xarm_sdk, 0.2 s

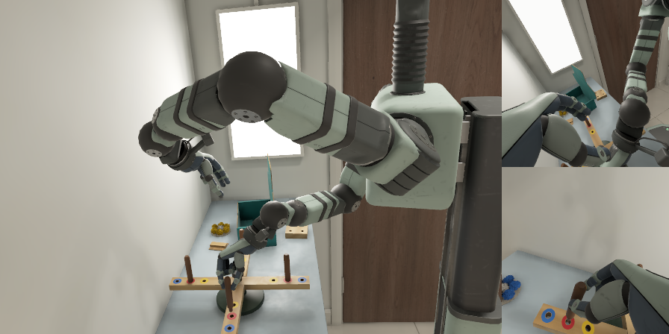R 438 181 155, -2 54 -84, 100 3 0, 4, tips 14 27 104, 14 50 105, 6 38 53, -9 36 47. L 442 143 398, -47 -12 -88, -25 97 0, 53, tips 12 -7 105, 20 -72 106, 6 -72 105, -9 -34 55. Base. Camera 102 844 720, 33 -88 -34, -94 -32 -8
right.set_servo_cartesian([437.9, 180.9, 155.4, -179.7, -32.9, 91.4])
right.set_gripper_position(44)
right.move_thumb(13.6, 27.2, 104.2)
right.move_index(13.7, 50.3, 105.1)
right.move_middle(5.6, 37.7, 53.2)
right.move_ring(-8.9, 36.2, 47.0)
left.set_servo_cartesian([442.2, 143.1, 398.0, 179.9, -28.7, -165.3])
left.set_gripper_position(555)
left.move_thumb(12.3, -6.5, 104.6)
left.move_index(19.5, -71.7, 105.8)
left.move_middle(5.7, -71.9, 105.5)
left.move_ring(-8.7, -33.6, 55.0)
base.move(0.0, 0.0, 0.0)

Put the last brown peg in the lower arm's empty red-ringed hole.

right.set_servo_cartesian([437.8, 181.1, 155.6, -179.7, -32.9, 91.4])
right.set_gripper_position(0)
right.move_thumb(15.8, 40.2, 100.2)
right.move_index(15.2, 39.4, 101.2)
right.move_middle(5.6, 37.7, 53.1)
right.move_ring(-8.8, 36.5, 46.7)
left.set_servo_cartesian([442.5, 143.5, 397.9, 179.9, -28.7, -165.3])
left.set_gripper_position(554)
left.move_thumb(12.6, -6.0, 104.5)
left.move_index(19.3, -71.1, 105.7)
left.move_middle(5.7, -71.8, 105.5)
left.move_ring(-8.7, -33.7, 54.6)
base.move(0.1, -0.1, 0.0)
